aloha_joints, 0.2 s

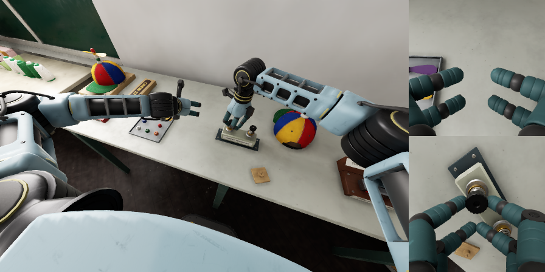R joints 90 9 -92 72 -90 88 -82, 512 11 111, 1 0 -100, 82 -57 0, 21, tips 19 -18 131, 19 18 131, -19 6 127, -19 -8 127. L joints 82 67 -95 127 -147 62 -15, 541 226 126, 75 -2 -66, -2 -100 1, 26, tips 19 21 109, 19 -21 109, -19 -21 109, -19 21 109. Torso joints 673. Base. Head 17 54. Camera 124 23 543, 55 17 -81, 30 -96 0
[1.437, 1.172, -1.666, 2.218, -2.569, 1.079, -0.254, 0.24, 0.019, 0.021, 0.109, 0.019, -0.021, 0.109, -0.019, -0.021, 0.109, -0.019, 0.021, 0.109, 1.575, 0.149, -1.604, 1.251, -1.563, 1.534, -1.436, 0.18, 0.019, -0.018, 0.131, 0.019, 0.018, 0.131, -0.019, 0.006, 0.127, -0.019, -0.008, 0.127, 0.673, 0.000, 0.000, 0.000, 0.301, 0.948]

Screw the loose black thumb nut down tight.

[1.447, 1.171, -1.680, 2.217, -2.572, 1.075, -0.248, 0.24, 0.019, 0.021, 0.109, 0.019, -0.022, 0.110, -0.019, -0.020, 0.109, -0.019, 0.020, 0.109, 1.587, 0.119, -1.624, 1.241, -1.538, 1.529, -0.754, 0.05, 0.019, -0.010, 0.128, 0.019, 0.005, 0.126, -0.019, 0.004, 0.126, -0.019, -0.005, 0.126, 0.674, 0.000, 0.000, 0.000, 0.299, 0.945]
